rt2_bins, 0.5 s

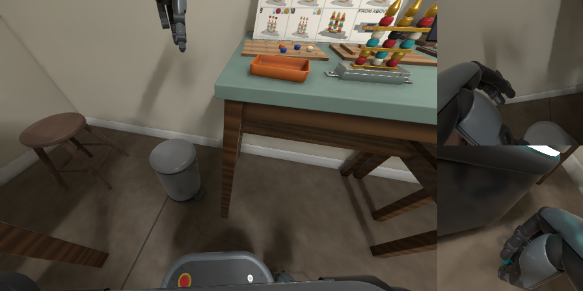R 119 -277 49, 0 0 -100, 82 57 0, 8, tips 17 34 124, 24 57 124, 6 60 125, -13 41 60. L 601 80 883, 0 0 -100, -98 -21 -1, 63, tips 16 -7 123, 27 -86 125, 6 -86 124, -13 -40 66. Base. Head -2 46. Camera 131 -3 968, 69 -3 -72, -4 -100 0

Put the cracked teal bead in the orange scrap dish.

0 152 119 171 128 128 117 255 128 130 127 128 127 128 128 127 127 128 128 128 128 128 128 128 128 128 89 128 128 128 128 128 128 128 128 128 128 128 128 128 128 128 128 128
